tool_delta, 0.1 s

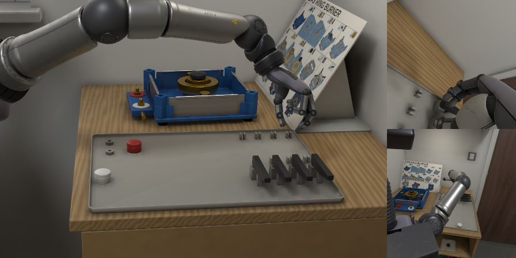R 210 451 1230, -3 99 -16, 97 -1 -26, 25, tips 12 20 104, 20 58 106, 6 58 105, -8 34 55. Base. Camera 549, 1 36 93, 100 -2 0

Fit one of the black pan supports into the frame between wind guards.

R456547514496498470499t500500500i500500500m500500500r500500500 B500500500
